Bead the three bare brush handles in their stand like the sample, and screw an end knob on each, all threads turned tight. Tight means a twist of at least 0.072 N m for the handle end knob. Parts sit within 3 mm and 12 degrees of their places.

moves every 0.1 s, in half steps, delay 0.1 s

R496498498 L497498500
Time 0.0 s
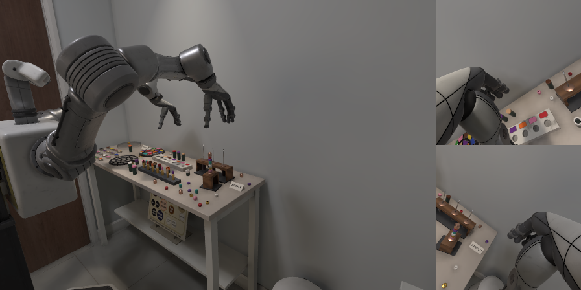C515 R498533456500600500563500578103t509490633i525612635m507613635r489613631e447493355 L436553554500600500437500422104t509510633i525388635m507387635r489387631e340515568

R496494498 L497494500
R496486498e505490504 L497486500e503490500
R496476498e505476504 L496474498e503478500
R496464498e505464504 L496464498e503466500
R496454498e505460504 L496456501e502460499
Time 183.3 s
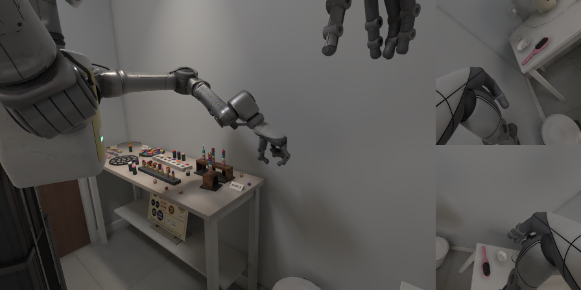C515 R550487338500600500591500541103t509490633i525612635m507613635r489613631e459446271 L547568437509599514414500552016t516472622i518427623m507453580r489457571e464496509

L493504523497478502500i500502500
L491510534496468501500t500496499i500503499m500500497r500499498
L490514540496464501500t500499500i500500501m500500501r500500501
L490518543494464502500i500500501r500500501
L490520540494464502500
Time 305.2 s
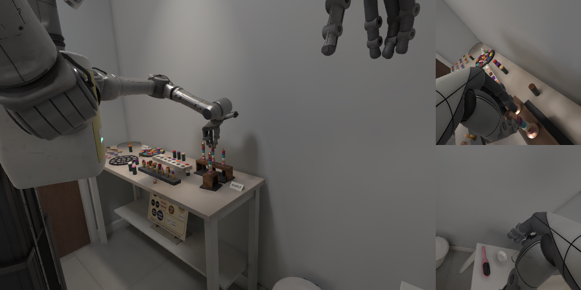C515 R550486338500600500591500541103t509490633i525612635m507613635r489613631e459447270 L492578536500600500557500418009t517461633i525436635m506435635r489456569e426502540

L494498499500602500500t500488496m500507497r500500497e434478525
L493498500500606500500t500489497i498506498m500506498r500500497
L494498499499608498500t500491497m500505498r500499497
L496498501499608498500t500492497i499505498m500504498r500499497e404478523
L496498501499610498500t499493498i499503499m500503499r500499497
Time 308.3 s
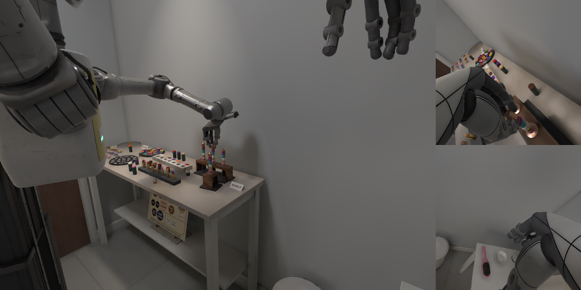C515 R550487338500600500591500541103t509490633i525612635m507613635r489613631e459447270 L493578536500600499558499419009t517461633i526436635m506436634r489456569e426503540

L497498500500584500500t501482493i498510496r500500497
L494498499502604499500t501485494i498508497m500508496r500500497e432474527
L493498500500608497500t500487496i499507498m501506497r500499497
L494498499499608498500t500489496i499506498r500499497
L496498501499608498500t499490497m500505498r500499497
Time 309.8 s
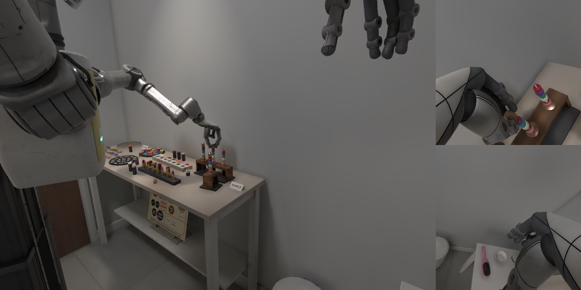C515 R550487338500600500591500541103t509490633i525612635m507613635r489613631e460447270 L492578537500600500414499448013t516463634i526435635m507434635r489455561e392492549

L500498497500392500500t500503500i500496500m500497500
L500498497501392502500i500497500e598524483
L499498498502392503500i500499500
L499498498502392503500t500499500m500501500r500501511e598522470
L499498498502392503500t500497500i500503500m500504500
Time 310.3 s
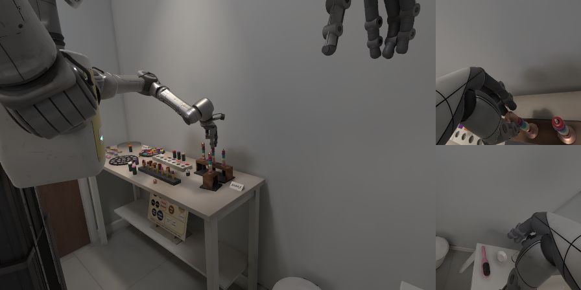C515 R550486338500600500591500541103t509490633i525612635m507613635r489613631e459447270 L493578537501600499496499400019t516466634i526431635m507431635r489455561e413499545

L500496497500400503500
L498498497500438503500m500504500
Lt500501500m500499500
L497498500t501489497i499504499m500505498r500500499
L497498500500506500500t502479492i498509497m500510495r500500497
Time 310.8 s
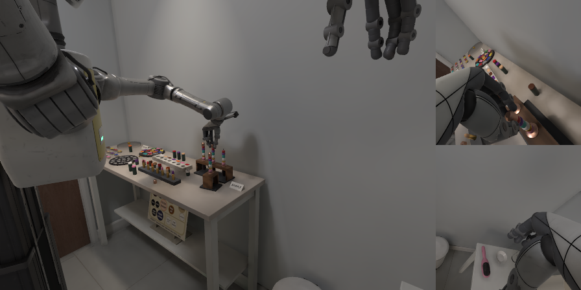C515 R550487338500600500591500541103t509490633i525612635m507613635r489613631e459447270 L493578536500600500558500419014t516464634i526434635m507435635r489456571e426504540

L497500500500544500500t501483495i498507498m500508497e482488509
L497500500500584500500t501483494i498509497m499509496r500500497
L496498501500602500500t501482493i499510496r500500497
L493498500499606498500t501480492i499511496m499509496r500500497e419478526
L493498500499608498500t501479492i498512496m500510496r500500497
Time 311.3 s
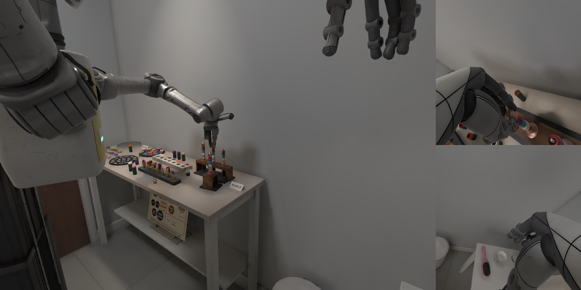C515 R550487338500600500591500541103t509490633i525612635m507613635r489613631e459447270 L493578536500600500513500401009t517461633i525434635m506437634r489456567e418501544

L496498501499610498500t501479492r500499497
L496500501500608497500t501480492r500499497e413474514
L496498501500608497500t501481493i498511497m500508497r500499497
L494498499499608498500t500483494i499510497m500507497r500499497
L496498501496600498500t500485495i499509497
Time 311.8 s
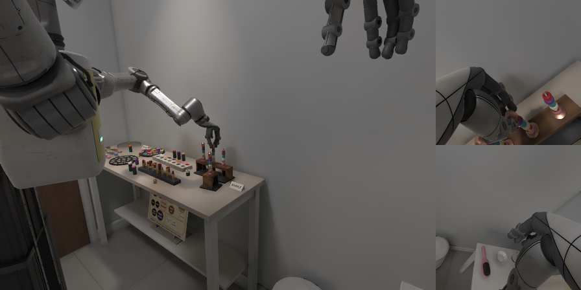C515 R550487338500600500591500541103t509490633i525612635m507613635r489613631e459448270 L492578536499600501424500435009t517460633i525434635m507437634r489455562e395494548

L497498502498564497500t500487495i499507497m500506497r500499499
Lt500488496i499506498m500505498
L498498501499504498500t499489496m500504498
Lt499493498i499504499m500502499
Lt499493498
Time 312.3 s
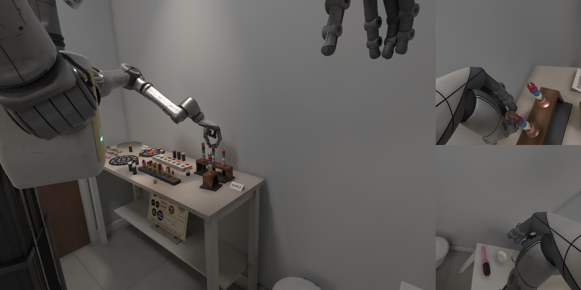C515 R550487338500600500591500541103t509490633i525612635m507613635r489613631e460448270 L492578537500600500403500477009t517461633i526435635m507437635r489454560e388490549

Lt499495498i499503499
L499498498t500498500i500501500m500501500
L499498498500492500500t500499500i501500500m500500499
L498498497500454500500t500500499i500499500m500499500e520510500
L498500497498416501500t500500499
L500498497500398500500t500501500i500499500m500499500
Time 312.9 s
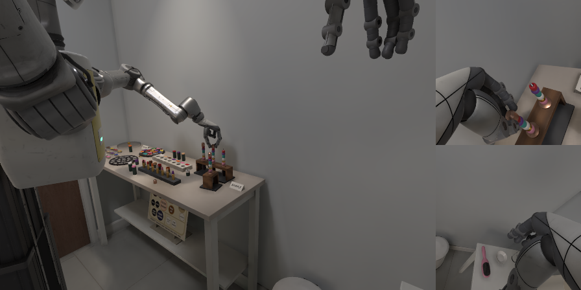C515 R550486338500600500591500541103t509490633i525612635m507613635r489613631e459447270 L492578537500600500407500464012t516463634i526433635m507435635r489454560e389491549

L500498497501392502500t500503500i500497500m500497500
L500500497501392502500i500497500e593530487
L500500497501392502500i500498500
L500498497502392503500i500501500e602522475
L499498498502392503500t500501501i500500501m500501501r500503511
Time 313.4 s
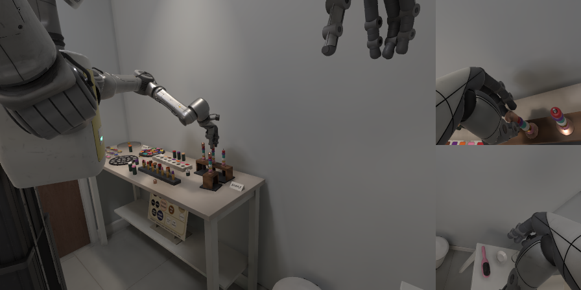C515 R550487338500600500591500541103t509490633i525612635m507613635r489613631e459447270 L492578536501600498476499403019t516466633i526430635m507432635r489454560e408499547

L499496498502394503500t500498501i500504500m500504500
L499496498500400503500i500505500m500504500e577510469
L499498498500436503500t500499500i499502500m500501500e553494477
Lt501491498i499504499m500504499r500500499e530484487
Lt502481493i498509497m499509496r500500497
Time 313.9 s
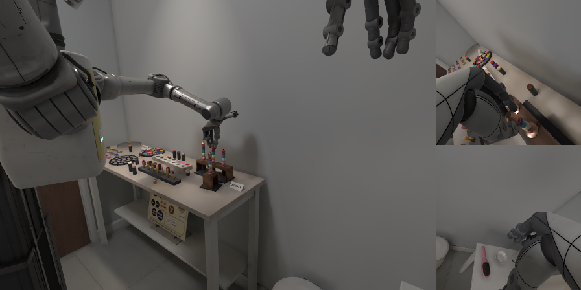C515 R550487338500600500591500541103t509490633i525612635m507613635r489613631e459447270 L493578536501600499558499418014t516465634i526434635m507435635r489457571e426501540

L497498500500508500500t501483494
L497500500500544500500t501488496m500507497r500500497
L496498501500584500500t500490497m500506498r500500497
L494498499500604500500t500489496r500500497
L493498500500608497500t500488496r500500497
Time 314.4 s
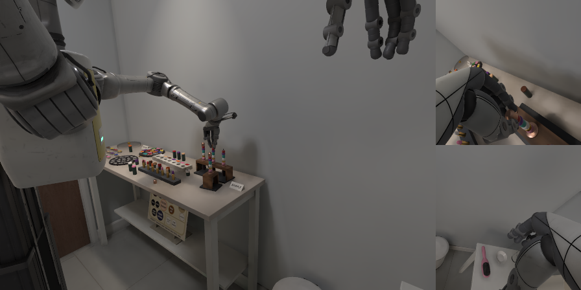C515 R550487338500600500591500541103t509490633i525612635m507613635r489613631e459447270 L493578536500600499532500405009t517461633i525435635m507438634r489457567e422499542

L494498499500608497500t500488496i499507498m500505498r500499497
L496498501499608498500t500489497m500504498r500499497
L496498501499608498500t500490497i499506498r500499497e411474515
L496498501499608498500t500492497m500503498r500499498
L496498501499608498500t499493498i499504499m500502499r500499498
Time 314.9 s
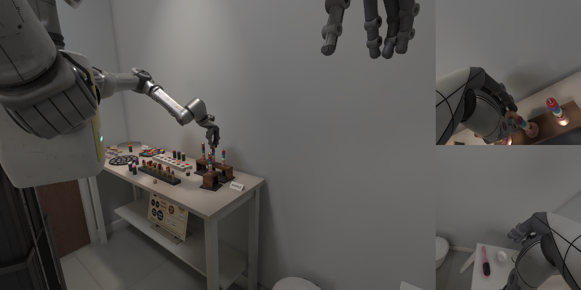C515 R550486338500600500591500541103t509490633i525612635m507613635r489613631e459447270 L492578536499600500439499421009t517462634i526436635m507438635r489456562e400494548

L496498501498602497500t500495498i499503499r500499499
L497496502499564496500t500498500i500501500m500501500r500500501
L498496501499514496500t500499500i501500500m500500501r500501501
L497498500499458498500t500501500i500499500m500499500e514514499
L499498498498418501500
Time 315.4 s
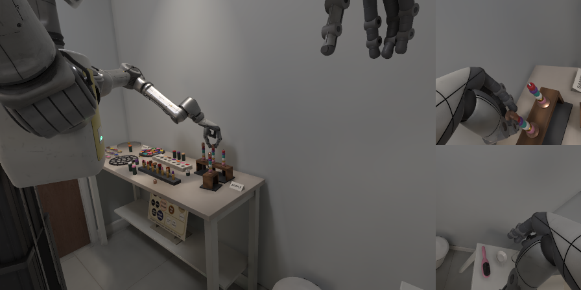C515 R550486338500600500591500541103t509490633i525612635m507613635r489613631e460447270 L492578536500600500403500475011t516463634i526435635m507437635r489455562e389490549

L500496497500398500500t500501500i499499500m500499500
L500498497500392500500t500502500i500497500m500497500e578526493
L500498497501392502500t499504500i500496500m500496500
L502498499501392502500m500496500
L500496497502392503500t500502500m500496500r500501503e602520475
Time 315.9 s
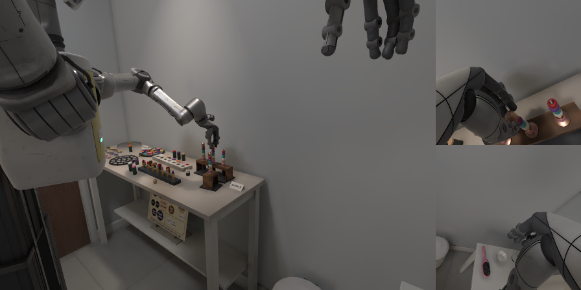C515 R550487338500600500591500541103t509490633i525612635m507613635r489613631e460448270 L492578536501600498457499410017t516466634i526432635m507434635r489456562e403496547

L499498498502392503500t500498500i500502500m500502500r500501510
L499496498502392503500t501496500i500505500m500505500
L499500498501400502500e577524469
L499498498501438502500i500502500m500501500
Lt501487496i499506498m500505497r500500498
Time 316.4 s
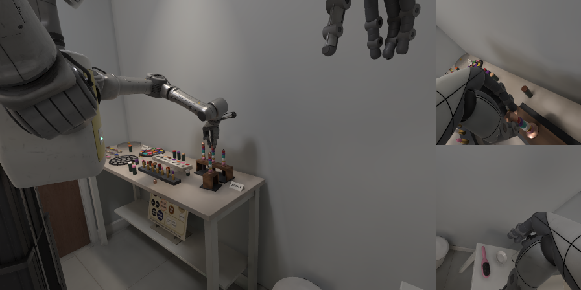C515 R550487338500600500591500541103t509490633i525612635m507613635r489613631e459447270 L493578536501600499550499413014t516465634i526434635m507435635r489457571e424502541

L497496500500496503500t502477492i498510496m499510495r500500497
L497498500500506500500t502479492i498510496r500500497
L497498500500544500500t501482494r500500497
L497498500500584500500t501483494r500500497
L494498499500604500500t501483494i499510497r500500497
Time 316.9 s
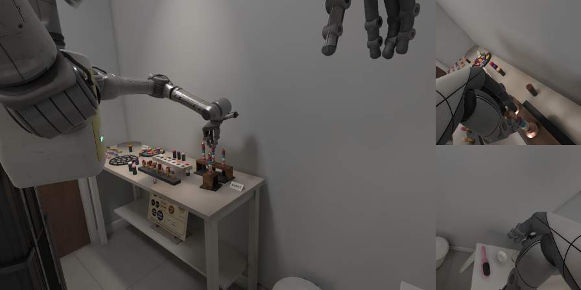C515 R550487338500600500591500541103t509490633i525612635m507613635r489613631e459447270 L493578536500600500548500412008t517460633i525436635m506437634r489457568e425502541

L493498500500606500500t501483494r500499497e422476527
L493498500499608498500t500485494i499509497m500508497r500499497
L496498501499608498500t500487495i498507497m500507497r500499497
L496498501499608498500t500489496i498506498m500506498r500499497e411474515
L496498501499608498500t499490497
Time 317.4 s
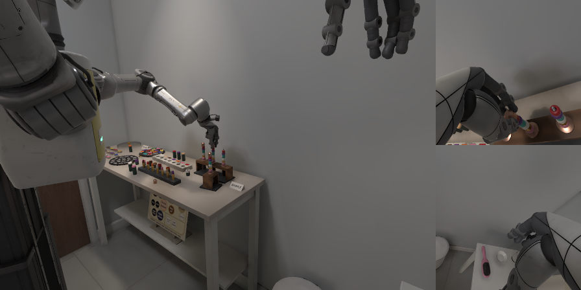C515 R550486338500600500591500541103t509490633i525612635m507613635r489613631e459448270 L492578536499600500455500411008t517460633i526437635m506437634r489455563e404496547

L496498501498608497500t499489497r500499498
L496498501498600497500t499490497i499506498r500499499
L497496502499564496500t499490496i499505498m501505498r500499499
L498494501t499491497m501504498
L498496501499504498500t499492497i499504499
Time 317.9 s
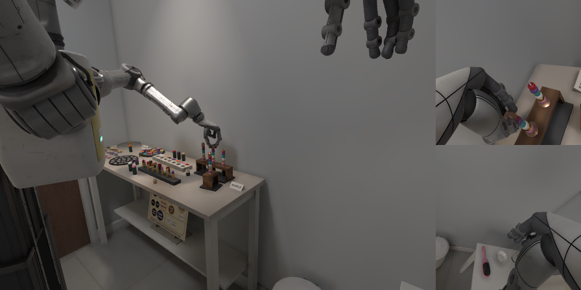C515 R550486338500600500591500541103t509490633i525612635m507613635r489613631e460447270 L492578536500600500403500475008t517461633i525436635m506437635r489454560e389490549

Lt499490497
Lt499489496i499505498m500505497
Lt499491497i499505498m500504498
Lt500497499i500501499m500502499
L499498498500492500500t500501500i500499500m500500501e507496500
L498498497500456500500t500501500m500499500e516510501
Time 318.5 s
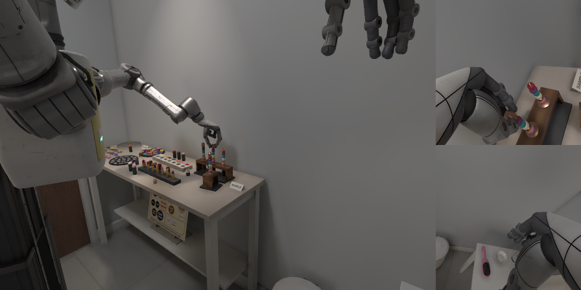C515 R550487338500600500591500541103t509490633i525612635m507613635r489613631e459447270 L492578537500600500403500477009t517461633i525436635m507436634r489454560e388490549

L498498497498416501500t500501500i500499500
L500498497500396500500t500501500i500499500m500499499
L500498497501392502500t500503500i500497500m500497500e582528492
L500500497501392502500i500496500m500496500
L500498497501394502500i500498500m500497500e598522480
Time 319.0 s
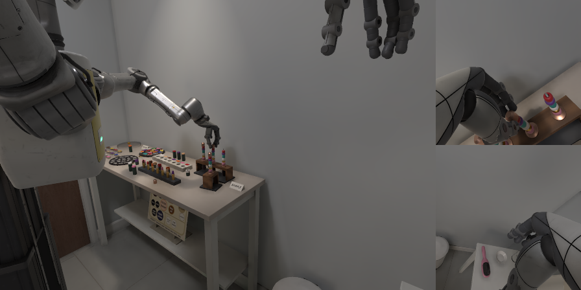C515 R550486338500600500591500541103t509490633i525612635m507613635r489613631e460448270 L492578536500600499441499419015t516464633i526433635m507434634r489454560e399495548

L500500497502394503500m500499500
L500498497502392503500t500500501i500500501m500501501r500503511e598524470
L499500498502392503500t500498501i500503501m500503501
L499496498501400502500i500504500m500504500
L498498497500436503500t500499500i500501500m500501500r500500503
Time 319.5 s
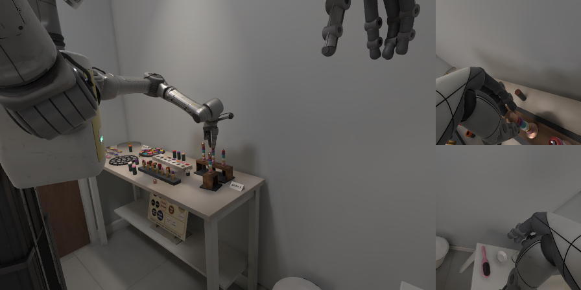C515 R550487338500600500591500541103t509490633i525612635m507613635r489613631e459448270 L493578536501600500534499406018t516466634i526431636m507432635r489457568e421501542

Lt501491497i499505498m500505498r500500499
Lt502483495i499508498m499508497r500500497
L496498501500508500500t502481494i499509497m499509496
L497498500500544500500t502481493i499509497m499509496r500500497e482488509
L497498500500584500500t501483494i498509497m500510496r500500497
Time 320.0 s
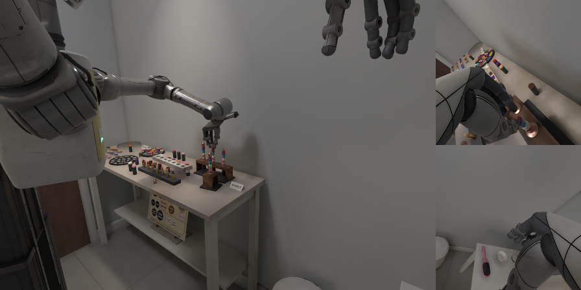C515 R550487338500600500591500541103t509490633i525612635m507613635r489613631e459448270 L493578536500600499557499418009t517461633i526436635m506435635r489457568e426503540

L496498501500602500500t501485494m500509496r500500497e435476524
L493498500500606497500t500486495i498508497r500499497
L494498499500608497500t500488496i499507498m500507498r500499497
L494498499499608498500t500489496i499506498r500499497e406478522
Re504498502 L496498501499608498500t500490497m500506498r500499497
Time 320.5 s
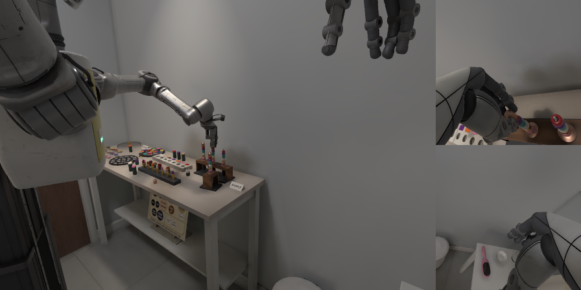C515 R550486338500600500591500541103t509490633i525612635m507613635r489613631e459448270 L492578536500600500474500403008t517460633i526436635m506436635r489456564e409498546

L496498501499608498500t500491497i499505498m500505497
L496498501499608498500t499492498i499504499m500504498r500499499
L497498502498602497500t500494498i499503499m500503498
L497496502498564497500t500498499i500501500m500501500
L498496501498516497500t500500499i500499500m500500501r500501500
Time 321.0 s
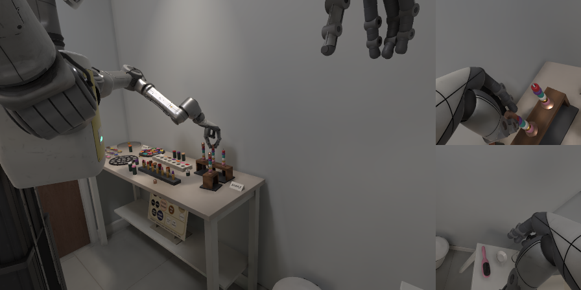C515 R550486338500600500591500541103t509490633i525612635m507613635r489613631e459447270 L492579536499600500406499467009t517461634i526436635m506436635r489454561e390491549

L500498500499458498500t500501500m500499500e511508502
L499498498500416500500i500499500m500499500
L500496497500396500500i500499500
L500498497500392500500t500502500i500497500m500497500e578532493
L500500497501392502500t499504500i500496500m500496500
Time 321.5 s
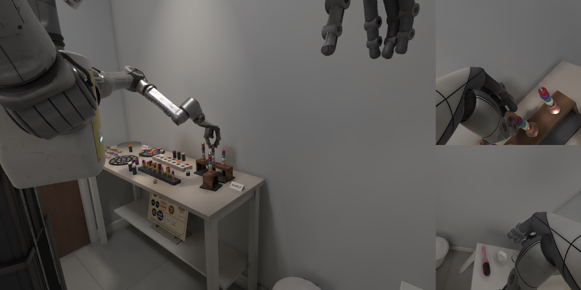C515 R550486338500600500591500541103t509490633i525612635m507613635r489613631e459447270 L492578536500600499426499433013t516464634i526434635m506434635r489455561e395494549

L500498497501392502500t499503500e598524480
L500498497501392502500i500499500
L499498498502392503500t500499500i500501500m501502500r500501511e594522471
L499498498502392503500t501496501i500504501m501505500
L500496497502400503500m500505500
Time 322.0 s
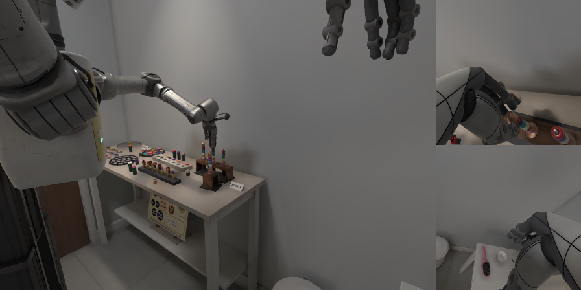C515 R550487338500600500591500541103t509490633i525612635m507613635r489613631e459448270 L492579536501600499515498401020t516467634i526431635m507430635r489456563e417501544

L499498498500436503500t500501500i499500500m500501500r500500502
Lt501492497i499505498m500505498r500500499
Lt500499500i500502500m500502500r500501500
L496498498501508502500t500496499i500503499m500502499
L497498500501544502500t501489497i499505498m499505498r500500498e483488508
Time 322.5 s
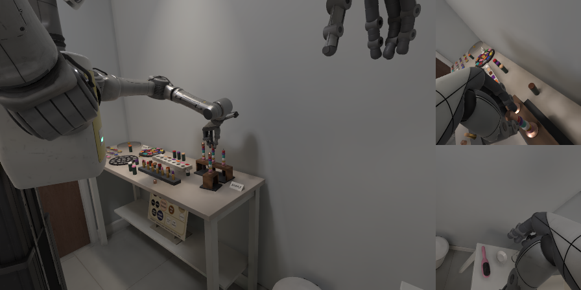C515 R550487338500600500591500541103t509490633i525612635m507613635r489613631e459448270 L493578536501600499559499419012t516463634i526435635m507435635r489457571e426504540

L497498500500584500500t502482494i498508497m499507496r500500497
L496498501499602498500t501486495i499507498m500506497r500500497e432474527
L493498500500606497500t501488496m500505498r500500497
L494498499500608497500t501489496r500500497
L494498499499608498500t500489497r500500497e406478522
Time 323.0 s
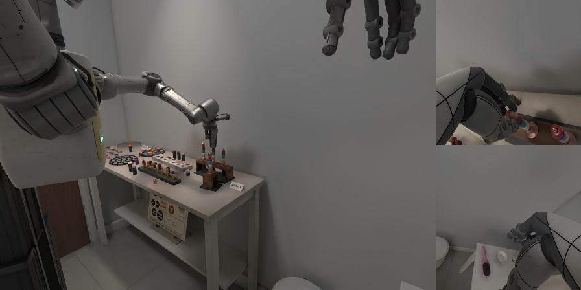C515 R550487338500600500591500541103t509490633i525612635m507613635r489613631e459447270 L493578536500600500493500400010t517461634i526435635m507436634r489457568e413499545

L496498501499608498500t500489497r500499497
L496498501499608498500t500490497i498506498m500504498r500499497e419472509
L496498501499608498500t500490497m500503499r500499497
L496496501498602497500t500492497i499505498r500499497
L497496502498564497500t500492498i499505499m500502499
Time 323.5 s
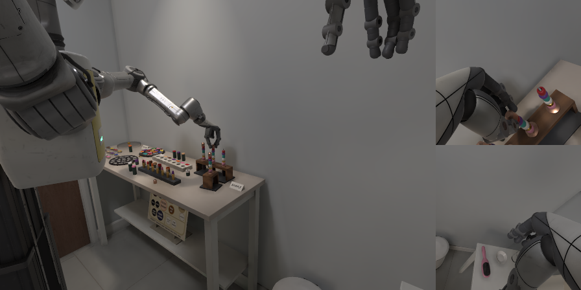C515 R550486338500600500591500541103t509490633i525612635m507613635r489613631e459447270 L492579536499600501413499450010t517462634i525435635m507436635r489456563e392492549

L498496501499524496500t500493498r500499499
Lt500492498r500498499
Lt500492498
Lt500495499i500503499m500502500
Lt500498500i500501500m500501500r500501500
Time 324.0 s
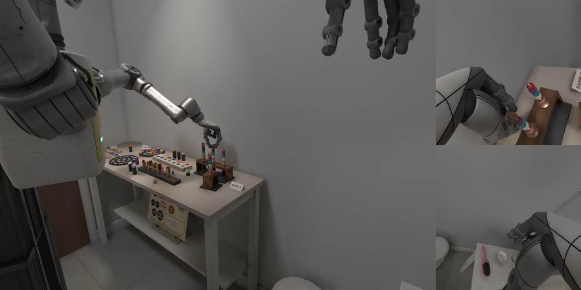C515 R550487338500600500591500541103t509490633i525612635m507613635r489613631e459447270 L492578536501600500403501477011t516462634i525435636m507436635r489453560e388490549

L497498500498492501500t500501500i500499500m500500499r500501501
L499500498498456501500m500499500e520514500
L500500497500416500500i500499500m500499500
L500498497501396502500t500501500i500499500m500499500e562528498
L500498497501392502500t500503500i500497500m500497500
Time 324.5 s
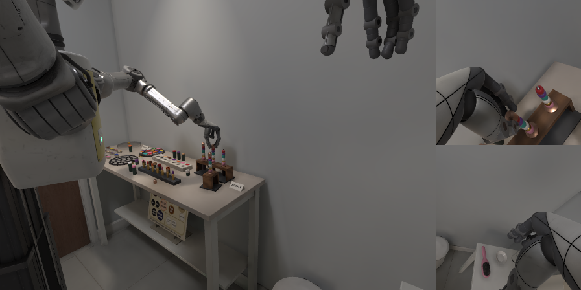C515 R550486338500600500591500541103t509490633i525612635m507613635r489613631e459448270 L492578536500600499420500440014t516464634i525434636m507435635r489454561e391493549

L500498497501392502500t499504500i500496500m500496500e595526486
L499498498501392502500
L500496500501392502500t500502500m500498500r500502504e599524478
L499500498502392503500t500497500i500503500m500502500r500502510
L499498498502392503500t501495500i500506500m500505500e593524467
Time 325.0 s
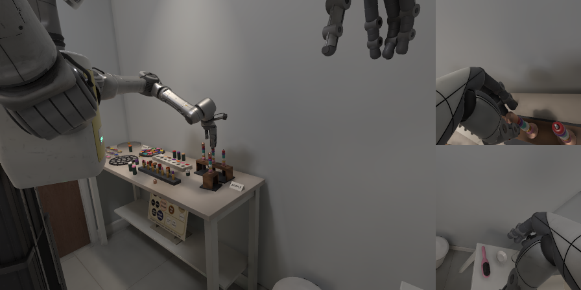C515 R550487338500600500591500541103t509490633i525612635m507613635r489613631e459447270 L493578537502600498506498400022t515468634i525430636m507430635r489456563e412499545

L500498497501402504500e579510468
L500498497500438503500t500495499i500503499m500502500e553496477
L499498498501478502500t501489497i499506498m500504498r500500498
Lt501487496i499506498m500505498r500500497e514490495
L496498501501508502500t501490497r500500497
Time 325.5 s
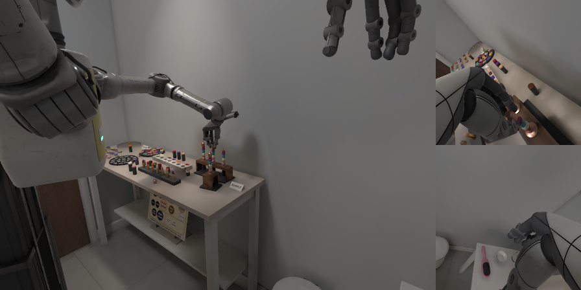C515 R550487338500600500591500541103t509490633i525612635m507613635r489613631e459447270 L493578536501600500559499419010t517462634i525436635m507435635r489456570e427501540

L496498501500544500500t500491497i499506498r500500497
L497498500500582500500t500492497r500500497
L494498499500602500500t500493498i499505499r500500497
L494498499499608498500t500494498i499504499m500503499r500499497
L493498500499608498500t500493498r500499497
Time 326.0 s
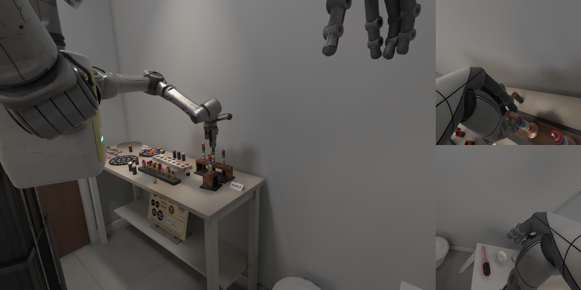C515 R550487338500600500591500541103t509490633i525612635m507613635r489613631e459447270 L493578536499600500503500400010t517462634i525436635m507436635r489456565e419498543

L496498501499608498500t500494499m500502499r500499497
L496500501499608498500t500494499i500503499r500499498
L496498501498608497500t500495499r500499499e413472511
L496498501498610497500t500496498i500502499m500501499r500499500
L497496502499602496500t500497499i500501500r500500501
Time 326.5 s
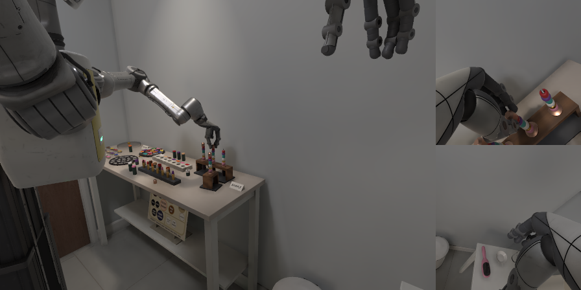C515 R550487338500600500591500541103t509490633i525612635m507613635r489613631e459447270 L492579536499600500419499442010t516462634i526436635m507436635r489454561e396493548

L497496502499564496500t500499500i500501500m500501500
L498496501499516498500t500500501i499500500m500500501r500501500
L499498498500460500500m500499500r500500499e511512502
L498498497500416500500t500501500i500499500
L499498498500396500500m500499499e559526498
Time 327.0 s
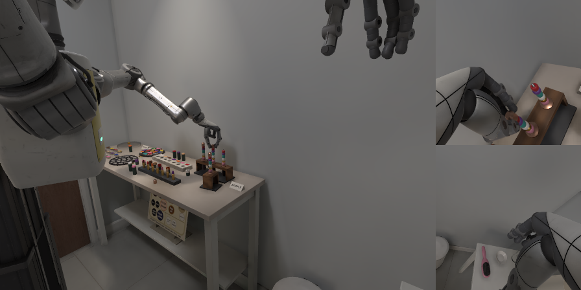C515 R550487338500600500591500541103t509490633i525612635m507613635r489613631e460447270 L492578537499600500410499457013t516464635i525435636m507434635r489455562e390490549

L500498497500392500500t500503499i500496500m500497500
L502498496502392499500t499505499i500494499m500495500r500501503
L500498497503392500500i500496500r500501506e598526480
L500498500502392503500i500498500m500498500r500502507
L500498500501392504500t500498500i500501500m500501500r500501507e599518472
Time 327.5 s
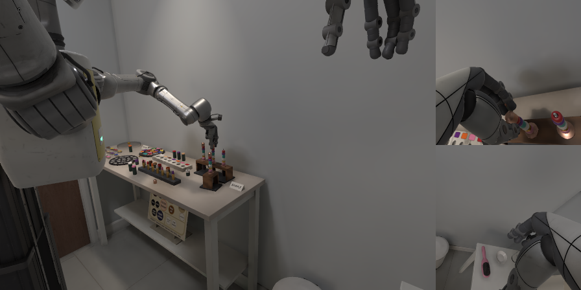C515 R550487338500600500591500541103t509490633i525612635m507613635r489613631e459447270 L492578536501600499486499401023t515469634i526429635m507429635r489456566e408497546

L499498498501392504500t501496501i500505500m500504501
L499496498502400503500
L499496498501438502500t501496500i500505500m500505500
Lt500495499m500503499
Lt501488496i499506498m500506497r500500498
